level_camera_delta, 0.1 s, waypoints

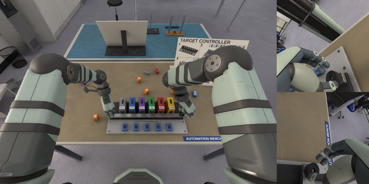R 246 602 318, -6 100 0, 78 5 -62, 26, tips 13 20 105, 20 58 105, 5 58 105, -8 36 47. L -154 600 316, 6 100 0, -35 2 94, 26, tips 13 -19 105, 20 -59 105, 4 -58 105, -8 -36 47. Base. Head 0 53. Camera 1493, 0 80 60, 100 0 0

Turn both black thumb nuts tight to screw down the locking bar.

R498500501502467500507t500495500i500506500m500504500r500499504 L498501501498467500507t500505500i500495500m501494500r500502505 B500500500
